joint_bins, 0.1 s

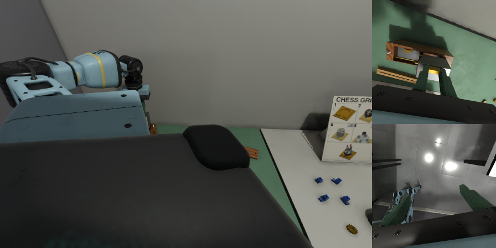R joints 16 116 10 99 118 -98 13, 350 -508 434, 0 0 -100, 0 -100 0, 110. L joints 98 127 -95 94 -87 80 -141, 89 729 187, 0 0 -100, 95 -31 0, 23. Torso joints 491. Base. Head 70 40. Camera 77 80 624, 26 72 -64, 94 -34 0

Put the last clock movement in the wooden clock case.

128 128 128 128 128 128 128 255 128 128 126 130 126 125 128 1 128 128 128 128 128 128
